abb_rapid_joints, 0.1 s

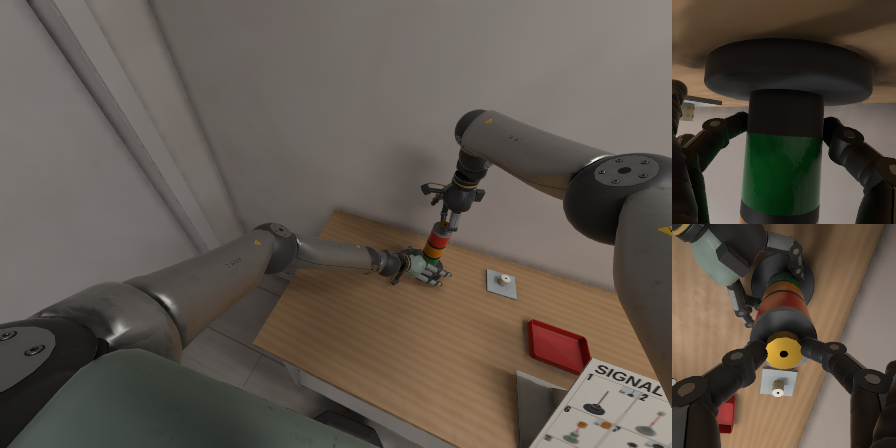R joints 98 0 -127 38 -70 33 122, 706 -122 234, 1 0 -100, 99 17 1, 23, tips 0 -22 144, 23 87 140, 0 19 147, -23 89 140. L joints 61 5 -112 52 4 -10 -5, 701 -121 43, 60 -58 -55, 69 72 0, 51, tips 0 36 145, 23 -78 145, 0 -33 147, -23 -78 145. Torso joints 912. Base. Camera 135 24 777, 64 21 -74, 31 -95 0
T_ROB_R: MoveAbsJ [97.6,-0.1,-127.2,38.3,-70.4,32.8,122.4], vmax, fine, tool0;
T_ROB_R: g_MoveTo 22.7;
T_ROB_R: Set_thumb [0.0,-21.5,144.5];
T_ROB_R: Set_index [23.0,86.9,140.4];
T_ROB_R: Set_middle [0.0,18.9,146.7];
T_ROB_R: Set_ring [-23.0,89.1,140.0];
T_ROB_L: MoveAbsJ [60.7,5.1,-111.9,52.0,4.0,-10.1,-4.6], vmax, fine, tool0;
T_ROB_L: g_MoveTo 51.2;
T_ROB_L: Set_thumb [0.0,36.2,144.8];
T_ROB_L: Set_index [23.0,-78.0,145.2];
T_ROB_L: Set_middle [0.0,-32.7,146.9];
T_ROB_L: Set_ring [-23.0,-77.7,144.9];
Set_torso [911.7];
Set_base [0.0,0.0,0.0];

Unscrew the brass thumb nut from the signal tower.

T_ROB_R: MoveAbsJ [100.4,0.8,-131.9,44.2,-65.4,35.6,100.1], vmax, fine, tool0;
T_ROB_R: g_MoveTo 7.8;
T_ROB_R: Set_thumb [0.0,-2.8,137.0];
T_ROB_R: Set_index [23.0,79.8,144.5];
T_ROB_R: Set_middle [0.0,-9.4,133.2];
T_ROB_R: Set_ring [-23.0,88.7,139.3];
T_ROB_L: MoveAbsJ [61.0,5.3,-111.9,52.7,4.0,-10.5,-4.7], vmax, fine, tool0;
T_ROB_L: g_MoveTo 36.1;
T_ROB_L: Set_thumb [0.0,14.1,139.2];
T_ROB_L: Set_index [23.0,-78.0,145.4];
T_ROB_L: Set_middle [0.0,-0.7,136.1];
T_ROB_L: Set_ring [-23.0,-77.3,145.0];
Set_torso [910.5];
Set_base [0.0,0.1,0.0];
